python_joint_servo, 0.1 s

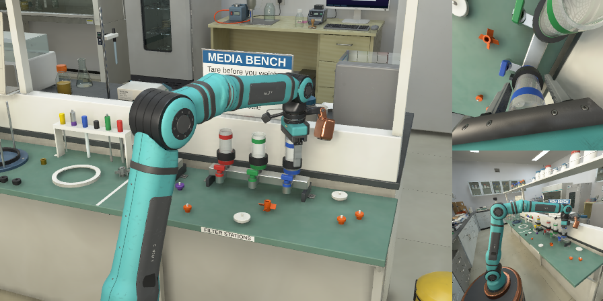R joints 19 13 88 0 79 39, 748 -237 125, 0 0 -100, 85 52 0, 69. Camera -781 -561 796, 87 31 -38, 33 -94 -1
arm.servo_j([0.333, 0.224, 1.534, 0.002, 1.379, 0.685])
arm.gripper.move(0.069)

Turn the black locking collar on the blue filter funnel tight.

arm.servo_j([0.334, 0.224, 1.534, 0.002, 1.379, 0.680])
